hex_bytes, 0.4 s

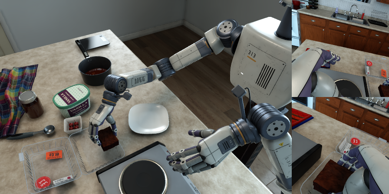R -162 713 505, 15 91 -38, -76 -14 -64, 58, tips 15 7 124, 21 81 126, 4 78 126, -12 75 122, -27 74 109. L 100 506 334, -66 64 39, 58 10 81, 96, tips 15 12 123, 21 -106 124, 4 -106 125, -13 -107 122, -28 -104 102. Base. Camera 815, 0 69 72, 100 0 0

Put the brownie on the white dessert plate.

7ED41176E8A88456956CD800800800800800800800800800800800800800800800800800800800800800000800800800800800800800800800800800800800800800800800800
